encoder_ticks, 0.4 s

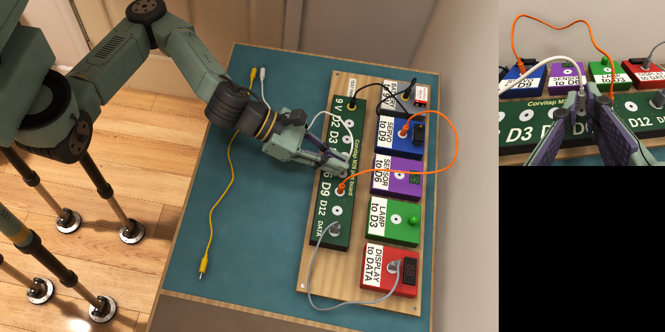R joints -84 82 80 135 140 56 -56, 773 75 931, 92 -11 -37, -11 -99 1, 10. Torso joints 569. Base. Camera 712 -429 1786, -11 47 -88, 98 21 -1
1094,2976,2956,3588,3643,2682,1411,10,569,0,0,2048

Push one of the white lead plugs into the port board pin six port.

1095,2975,2962,3586,3644,2685,1414,0,568,0,0,2048
